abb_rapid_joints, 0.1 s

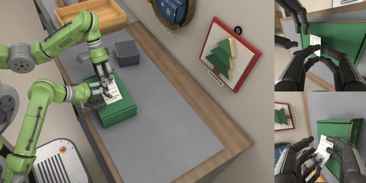R joints -44 -46 36 130 113 95 14, 406 -99 148, 82 -7 -57, -57 6 -82, 32, tips 19 -24 146, 18 24 147, -18 24 146, -18 -24 146. L joints -13 -21 77 64 86 -140 -12, 452 -16 141, -1 -50 -86, 4 86 -50, 0, tips 18 6 146, 18 -6 146, -18 -7 146, -18 5 146. Torso joints 675. Base. Camera 225 -621 904, 33 51 -80, 86 -51 3
T_ROB_R: MoveAbsJ [-43.7,-46.0,35.7,129.9,112.7,94.7,13.7], vmax, fine, tool0;
T_ROB_R: g_MoveTo 31.6;
T_ROB_R: Set_thumb [18.6,-23.8,146.5];
T_ROB_R: Set_index [18.4,23.8,146.7];
T_ROB_R: Set_middle [-18.4,24.2,146.4];
T_ROB_R: Set_ring [-18.4,-23.7,146.4];
T_ROB_L: MoveAbsJ [-13.2,-20.9,76.7,63.6,85.6,-140.5,-11.6], vmax, fine, tool0;
T_ROB_L: g_MoveTo 0.0;
T_ROB_L: Set_thumb [18.3,6.0,145.8];
T_ROB_L: Set_index [18.4,-6.0,146.5];
T_ROB_L: Set_middle [-18.4,-7.1,145.7];
T_ROB_L: Set_ring [-18.4,4.9,145.7];
Set_torso [675.5];
Set_base [0.0,0.0,0.0];

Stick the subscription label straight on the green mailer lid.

T_ROB_R: MoveAbsJ [-38.4,-37.5,36.7,121.8,118.2,91.6,9.1], vmax, fine, tool0;
T_ROB_R: g_MoveTo 31.7;
T_ROB_R: Set_thumb [18.6,-23.8,147.1];
T_ROB_R: Set_index [18.4,24.0,146.7];
T_ROB_R: Set_middle [-18.4,23.6,147.0];
T_ROB_R: Set_ring [-18.4,-24.2,147.1];
T_ROB_L: MoveAbsJ [-11.5,-21.5,73.9,65.1,84.4,-138.9,-15.2], vmax, fine, tool0;
T_ROB_L: Set_thumb [18.4,-1.5,142.5];
T_ROB_L: Set_index [18.4,5.8,140.8];
T_ROB_L: Set_middle [-18.4,4.4,140.6];
T_ROB_L: Set_ring [-18.4,-5.7,140.7];
Set_base [0.1,0.0,0.0];
